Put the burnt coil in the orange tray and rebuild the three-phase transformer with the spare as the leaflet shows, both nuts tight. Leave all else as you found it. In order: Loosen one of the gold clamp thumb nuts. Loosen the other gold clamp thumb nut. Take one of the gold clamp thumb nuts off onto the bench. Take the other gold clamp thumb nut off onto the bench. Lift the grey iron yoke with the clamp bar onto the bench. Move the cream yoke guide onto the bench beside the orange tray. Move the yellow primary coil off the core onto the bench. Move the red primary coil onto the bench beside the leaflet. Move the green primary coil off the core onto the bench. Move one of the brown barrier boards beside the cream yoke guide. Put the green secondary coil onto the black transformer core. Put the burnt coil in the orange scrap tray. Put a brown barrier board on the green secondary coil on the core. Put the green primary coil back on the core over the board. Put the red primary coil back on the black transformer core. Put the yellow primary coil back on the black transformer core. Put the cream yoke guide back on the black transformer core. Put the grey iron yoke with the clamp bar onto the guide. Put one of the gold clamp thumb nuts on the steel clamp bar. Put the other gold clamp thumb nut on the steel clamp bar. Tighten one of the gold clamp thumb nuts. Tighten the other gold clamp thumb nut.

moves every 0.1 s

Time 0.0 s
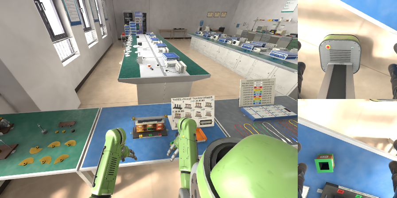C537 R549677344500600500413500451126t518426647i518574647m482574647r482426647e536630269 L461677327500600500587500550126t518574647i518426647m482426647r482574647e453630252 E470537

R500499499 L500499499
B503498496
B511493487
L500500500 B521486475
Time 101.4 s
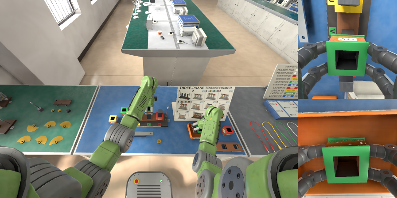C552 R597709334501600499400501498046t518468633i518530631m482530631r482469631e561640266 L500671358500600499501501600045t518530646i518469646m482469646r482530646e469616288 E500552

Rt500498503i500501500m500501500r500499501
Ri500501500m500501500r500498502
Rt500498504i500502500m500502501r500498502
R499497499t500496506i500507508m500507508r500494508
R500486499t500491511i500511514m500511514r500491512
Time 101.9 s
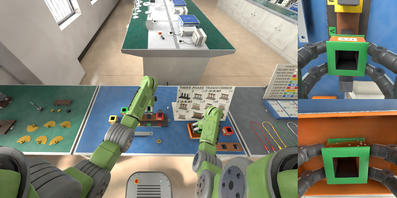C552 R597709333500600499400500498053t518464638i518534633m482534633r482464635e560640266 L500671358500600499501501600045t518530646i518469646m482469646r482530646e469616288 E500552

R501475498500502500500t500496505i500503503m500502503r500500501
R505470493500509500500t500498502i500503505m500503505r500498504
R511472488500516501500t500499501i500504505m500503505r500497505
R515482485500520501500
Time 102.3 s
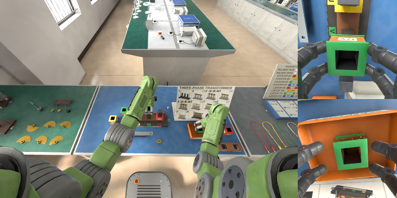C552 R600698331500600500401500511066t518459645i518542643m482542643r482458643e561638264 L500671358500600499501501600045t518530646i518469646m482469646r482530646e469616288 E500552

R517493484500522500500t500497502i500502504
R517499484500523500500
R517500484499523500500
R517499484499523500500
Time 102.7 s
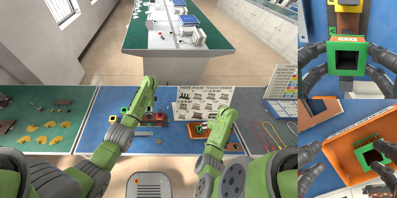C552 R607697324499600500410499544072t518456647i518544647m482544647r482456647e562639262 L500671358500600499501501600045t518530646i518469646m482469646r482530646e469616288 E500552

R517498484500523500500
R517499483500523499500
R517499483500523499500
R517499484500523500500
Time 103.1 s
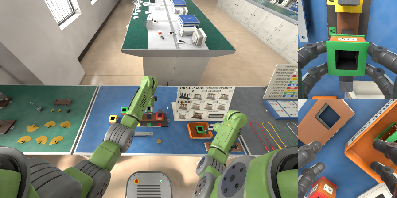C552 R614697318500600500428500569072t518456647i518544647m482544647r482456647e564639260 L500671358500600499501501600045t518530646i518469646m482469646r482530646e469616288 E500552

R517499484500523500500
R517500484500523499500
R517501484500523499500
R516501484500523500500
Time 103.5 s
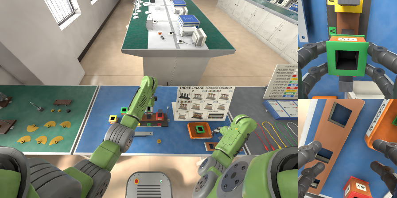C552 R623697311500600500460499592072t518456647i518544647m482544647r482456647e566640258 L500671359500600499501501600045t518530646i518469646m482469646r482530646e469616288 E500552

R516500484500522500500
R515501485500521500500
R513501486500518499500
R509500490500513499500
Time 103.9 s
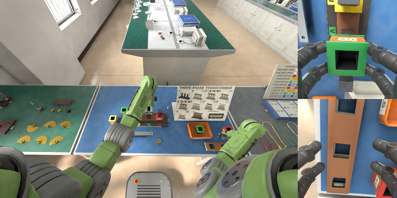C552 R630698305500600501491499600072t518456647i518544647m482544647r482456647e568640257 L500671359500600499501501600045t518530646i518469646m482469646r482530646e469616288 E500552

R506500493500509500500
R503500495500506500500
R502499497500503500500
hold
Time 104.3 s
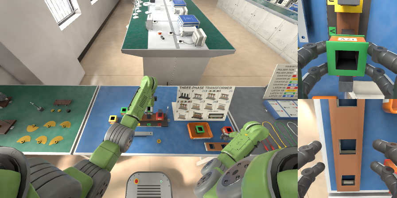C552 R632698303500600501501499600072t518456647i518544647m482544647r482456647e569640257 L500671359500600499501501600045t518530646i518469646m482469646r482530646e469616288 E500552

hold
hold
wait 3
R499508499499501499500 L499509498
R498517500t500502496i500497496m500497496r500502496 L499519498
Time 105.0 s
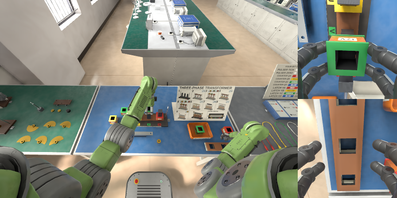C552 R632700303500600500501500600072t518456647i518544647m482544647r482456647e569640258 L500673359500600499501501600045t518530646i518469646m482469646r482530646e469617288 E500552

R498522500t500505494i500495494m500495494r500505494 L499526499
R499522499t500505493i500496493m500496493r500505493 L499528499
R500517499t500505493i500496493m500496493r500504493 L499529499
R499512499t500503494i500496493m500496493r500504493 L499526499
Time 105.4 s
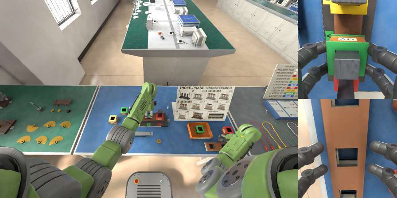C552 R632709303500600499502501600060t518462639i518538639m482538639r482462639e570641258 L500685358500600498501502600045t518530646i518469646m482469646r482530646e469621288 E500552

R499508498t500503496i500496493m500496493r500504493 L499521498
R499504498i500496494m500496494r500505494 L499516498t500485496i500523494m500523493r500478494
R499501499t500502498i500501500m500501500r500500501 L499510499t500495499i500508499m500508499r500492499
Rt500501502i500497500m500497500r500503500 L499505499t500501500i500499500m500499500r500501500
